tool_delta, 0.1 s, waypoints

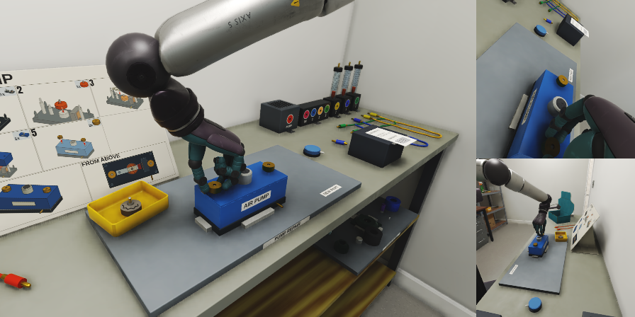R -28 272 444, 0 100 0, 86 0 50, 20, tips 14 29 124, 24 62 126, 6 65 124, -10 41 61, -21 40 55. Camera 369, 2 45 90, 100 -5 0

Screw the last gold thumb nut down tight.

R501501500500499530485t502505499i500500500m500500500r500500500l500500500
